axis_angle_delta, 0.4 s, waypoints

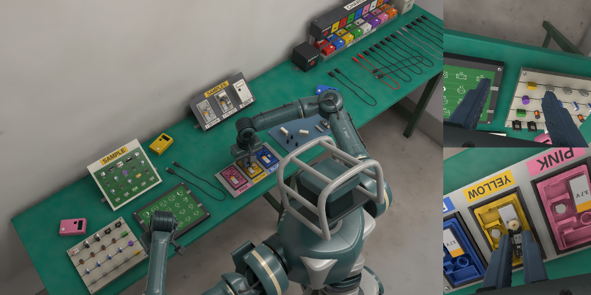R 457 -74 44, -6 -1 -100, 16 99 -2, 12. L 344 392 133, 22 14 -97, -1 99 14, 60. Base. Camera -282 543 1474, 49 -33 -81, -60 -80 -3

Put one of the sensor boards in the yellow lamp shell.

right position: -1.2 -1.4 1.3; rotation: 0.09 -0.35 0.93 6.8; gripper: 1.0
left position: 0.0 0.0 0.0
base: 0.0 0.0 0.0
